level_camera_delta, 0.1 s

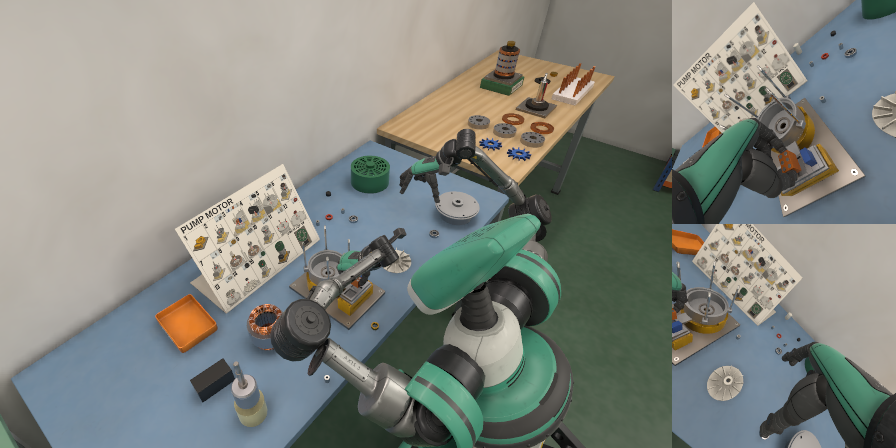R 231 793 1023, 1 100 1, -86 0 52, 95, tips 15 -9 124, 24 101 126, 6 102 126, -10 40 66, -21 39 60. L 30 943 820, 2 100 2, 76 0 -65, 14, tips 15 -27 124, 15 -66 125, 7 -45 63, -10 -42 56, -22 -41 51. Base. Camera 1056, -2 66 75, 100 3 0

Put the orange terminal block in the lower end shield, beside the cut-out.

R500500500500500500499t500500500i500501500r500500500l500500500 L501505500500500500486t501486497i502514497m500500500r500500500l501501501
